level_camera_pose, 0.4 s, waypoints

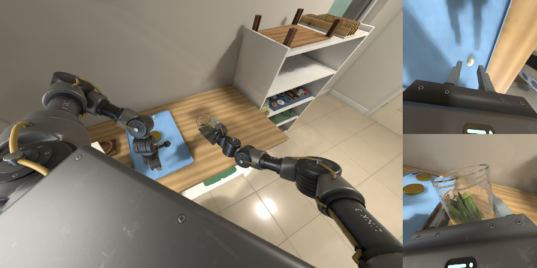R 30 579 491, -52 22 83, 74 -37 56, 82. L -228 671 290, 0 100 0, 40 0 -92, 36. Base. Head 26 53. Camera 721, 0 80 59, 100 0 0
R507645373448522583574463556082 L443668323500600500540500408036 B500500500 E500500

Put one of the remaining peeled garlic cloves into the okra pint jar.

R507644373448522583574463556070 L443676323500600500530500405036
